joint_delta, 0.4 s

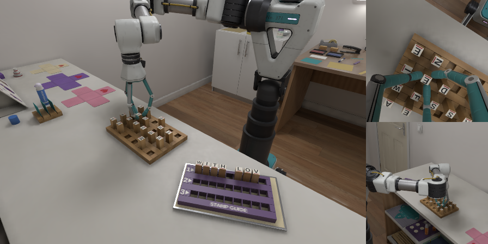R joints 111 66 -113 121 91 -80 -31, 515 -327 56, 0 0 -100, 10 100 0, 20, tips 0 -16 200, 14 8 200, -14 8 200. Torso joints 287. Base. Camera 950 221 477, -66 -51 -56, -61 79 0

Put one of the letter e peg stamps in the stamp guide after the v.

R517503514502521477508484t500504499i493496498m506497498 B500500500
